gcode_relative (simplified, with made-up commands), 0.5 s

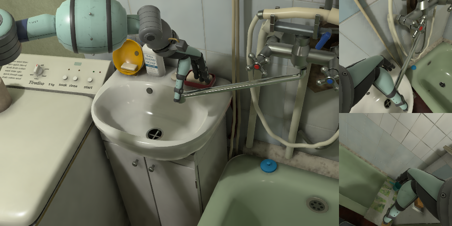R 385 17 1223, 0 0 -100, 100 0 0, 96, tips 15 -12 123, 21 106 124, 4 106 125, -13 107 122. L 338 823 1036, 10 -22 -97, -18 -96 20, 96, tips 15 12 123, 21 -106 124, 4 -106 125, -13 -107 122. Camera 740 98 1740, -40 61 -69, 88 45 -12

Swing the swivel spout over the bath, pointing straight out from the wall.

T1 G91 G1 X-0.3 Y-0.1 Z0.1
T2 G91 G1 X-0.7 Y3.3 Z-23.1 A-0.1 B-0.1 C0.4 S96.0
